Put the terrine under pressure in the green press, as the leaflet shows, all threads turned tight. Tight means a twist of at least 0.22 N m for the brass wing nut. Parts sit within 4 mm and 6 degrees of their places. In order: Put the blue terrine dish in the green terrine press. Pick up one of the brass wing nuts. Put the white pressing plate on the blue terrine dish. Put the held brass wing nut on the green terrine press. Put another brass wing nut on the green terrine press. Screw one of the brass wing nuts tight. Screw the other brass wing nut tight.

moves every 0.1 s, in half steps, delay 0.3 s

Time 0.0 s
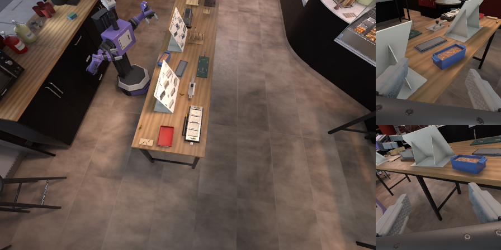C566 R341796577582518555553513416094e245849569 L418781684549527417413518454094e376821791

hold
R500498500 L500498500
R500492500e500492500 L500492500e500492500
R500482500e500482500 L500482500e500482500
R500472500e499470501 L500472500e500470500
R500462500e499460501 L500462500e500460500
R500452500e500452500 L500452500e500452500
R500440500e503444497 L500440500e503442500
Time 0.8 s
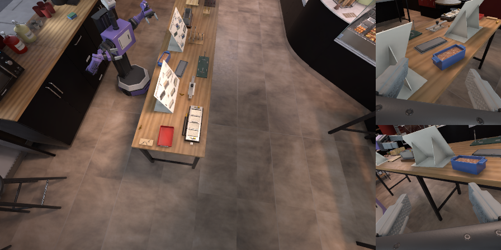C566 R341794577582518555553513416094e245848569 L418779684549527417413518454094e376820791

R500432500e504438493 L500432500e504436499
R500432500e503436494 L500432500e504436499
R500434500e501438496 L500434500e503438500
R500438500e500440500 L500438500e500440500
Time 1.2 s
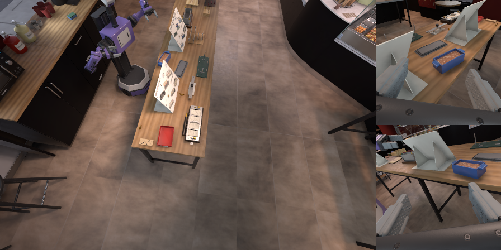C566 R341786577582518555553513416094e245841568 L418771684549527417413518454094e376813791

R500442500e499442501 L500442500e500442500
R500442500e500442500 L500442500e500442500
R500442500e500442500 L500442500e500442500
R500440500e501442499 L500440500e500440500
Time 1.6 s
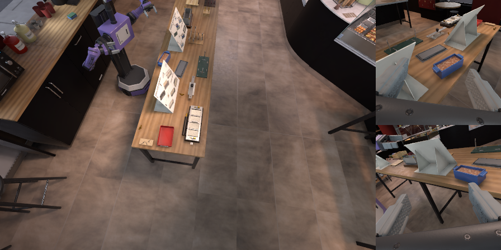C566 R341774577582518555553513416094e246828568 L418760684549527417413518454094e377800791

R500442500e500442500 L500442500e500442500
R500444500e499444501 L500444500e499444501
R500444500e500444500 L500444500e500444500
R499444501e500444500 L500444500e500446500
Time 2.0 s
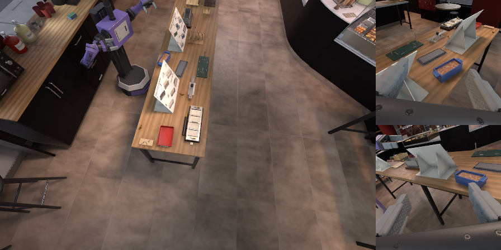C566 R341765577582518555553513416094e246819568 L418750684549527417413518454094e377791791

R499444501e500446500 L500444500e500446500
R500446500e499446501 L500446500e500446500
R500444500e500444500 L500444500e500444500
R500446500e500444500 L500446500e499446501
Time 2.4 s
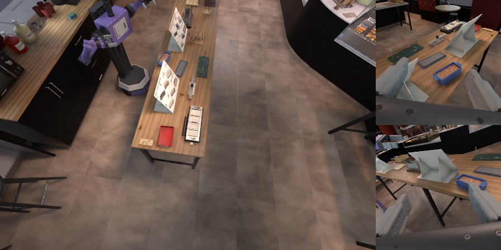C566 R341757577582518555553513416094e246812568 L418743684549527417413518454094e377784791

R500446500e500446500 L500446500e499448501
R500446500e500446500 L500446500e500446500
R500448500e500448503 L499446501e499448501
R500444500e500444500 L500444500e500444500
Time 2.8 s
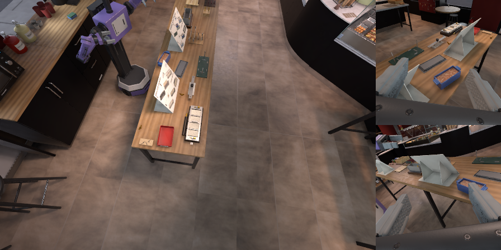C566 R341748577582518555553513416094e246804568 L418734684549527417413518454094e377775791

R500444500e500446500 L500444500e500446500
R500444500e500444500 L500446500e500446500
R500446500e500446500 L500446500e499446501
R500446500e500446500 L500446500e499446501
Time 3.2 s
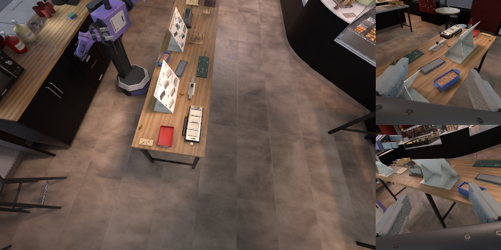C566 R341740577582518555553513416094e246795568 L418725684549527417413518454094e377767791

R500446500e500446500 L500446500e500446500
R500446500e500446500 L500446500e500446500
R500448500e499448501 L500446500e500448500
R500452500e499450504 L500452500e497452500
